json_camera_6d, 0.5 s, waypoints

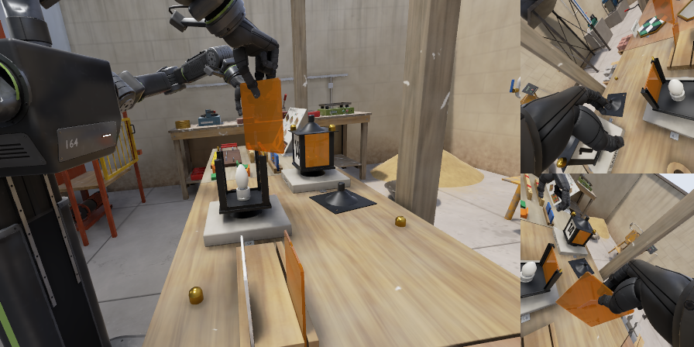R -2 -151 470, 18 92 36, 72 -37 59, 0, tips 12 33 104, 20 42 105, 5 43 104, -8 35 47, -18 35 43. L -38 -198 827, 8 96 28, -88 -7 46, 48, tips 13 -9 105, 20 -69 105, 5 -69 105, -8 -34 55, -18 -33 50. Base. Camera 339, -8 -96 -28
{"right": {"position": [-0.002, -0.151, 0.470], "rotation": [-0.675, -0.151, 0.723, 0.716, -0.370, 0.592], "gripper": 0.000, "thumb": [0.012, 0.033, 0.104], "index": [0.020, 0.042, 0.105], "middle": [0.005, 0.043, 0.104], "ring": [-0.008, 0.035, 0.047], "little": [-0.018, 0.035, 0.043]}, "left": {"position": [-0.038, -0.198, 0.827], "rotation": [-0.462, 0.282, -0.841, -0.884, -0.066, 0.463], "gripper": 0.048, "thumb": [0.013, -0.009, 0.105], "index": [0.020, -0.069, 0.105], "middle": [0.005, -0.069, 0.105], "ring": [-0.008, -0.034, 0.055], "little": [-0.018, -0.033, 0.050]}, "base": [0.000, 0.000, 0.000]}

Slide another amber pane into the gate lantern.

{"right": {"position": [-0.050, -0.193, 0.620], "rotation": [-0.973, 0.015, 0.230, 0.202, -0.420, 0.885], "gripper": 0.000, "thumb": [0.019, 0.071, 0.078], "index": [0.014, 0.021, 0.094], "middle": [0.004, 0.026, 0.093], "ring": [-0.008, 0.035, 0.047], "little": [-0.018, 0.035, 0.043]}, "left": {"position": [-0.038, -0.198, 0.828], "rotation": [-0.462, 0.281, -0.841, -0.884, -0.066, 0.464], "gripper": 0.048, "thumb": [0.013, -0.009, 0.105], "index": [0.020, -0.070, 0.105], "middle": [0.005, -0.069, 0.105], "ring": [-0.008, -0.034, 0.055], "little": [-0.017, -0.033, 0.050]}, "base": [0.000, 0.000, 0.000]}
